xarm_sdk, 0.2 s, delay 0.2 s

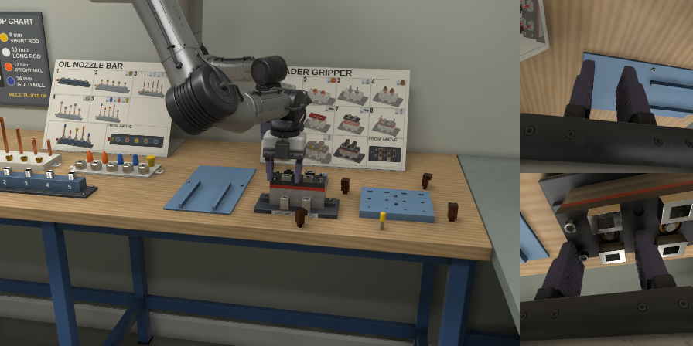R 327 -62 88, -1 0 -100, 100 -1 -1, 55. L 254 154 124, 0 0 -100, -1 -100 0, 26. Base. Camera 500 -1310 573, -17 92 -36, 98 18 0
right.set_servo_cartesian([326.5, -61.6, 88.4, -179.5, 0.1, 89.7])
right.set_gripper_position(501)
left.set_servo_cartesian([253.7, 153.7, 124.1, -180.0, -0.1, -0.7])
left.set_gripper_position(235)
base.move(0.0, 0.0, 0.0)

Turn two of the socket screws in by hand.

right.set_servo_cartesian([331.8, -10.5, 89.4, -180.0, -0.2, 89.4])
right.set_gripper_position(486)
left.set_servo_cartesian([255.3, 155.1, 124.6, -179.9, -0.1, -0.7])
base.move(0.2, 0.0, 0.0)
